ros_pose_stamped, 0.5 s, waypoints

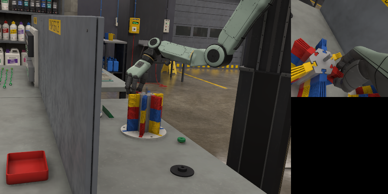R 165 -546 181, 0 -15 -99, 100 -6 1, 14, tips 20 39 148, 31 71 150, 8 72 149, -13 52 67. Base. Camera 1351 322 510, -81 -55 -23, -57 82 7
pose: {position: {x: 0.1652, y: -0.5463, z: 0.1812}, orientation: {x: 0.727, y: 0.683, z: -0.050, w: 0.053}}
gripper: {position: 0.0136}
thumb: {thumb_x: 0.0197, thumb_y: 0.0386, thumb_z: 0.1483}
index: {index_x: 0.0311, index_y: 0.0710, index_z: 0.1501}
middle: {middle_x: 0.0084, middle_y: 0.0716, middle_z: 0.1494}
ring: {ring_x: -0.0134, ring_y: 0.0519, ring_z: 0.0673}
base: {forward: 0.0000, left: 0.0000, turn_left: 0.000}

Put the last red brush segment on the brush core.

pose: {position: {x: 0.1652, y: -0.5463, z: 0.1812}, orientation: {x: 0.728, y: 0.681, z: -0.054, w: 0.053}}
gripper: {position: 0.0217}
thumb: {thumb_x: 0.0196, thumb_y: 0.0345, thumb_z: 0.1486}
index: {index_x: 0.0310, index_y: 0.0748, index_z: 0.1503}
middle: {middle_x: 0.0084, middle_y: 0.0753, middle_z: 0.1498}
ring: {ring_x: -0.0134, ring_y: 0.0520, ring_z: 0.0674}
base: {forward: 0.0001, left: 0.0000, turn_left: -0.001}
